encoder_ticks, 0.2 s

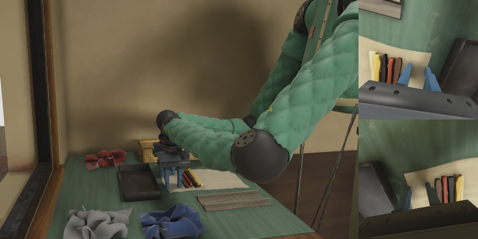R joints 18 23 -36 103 30 -103 -64, 655 -139 14, 0 0 -100, -97 -24 0, 36. L joints 44 27 -77 101 48 -88 -6, 628 -7 14, 1 0 -100, 97 24 1, 33. Torso joints 824. Base. Camera 600 1159 467, 1 -98 -18, -100 -1 1
2254,2314,1638,3224,2387,876,1316,36,2553,2352,1174,3201,2598,1045,1980,33,824,0,0,2048

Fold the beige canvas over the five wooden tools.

2254,2314,1637,3223,2387,876,1315,32,2552,2352,1174,3199,2599,1046,1979,33,824,0,0,2048
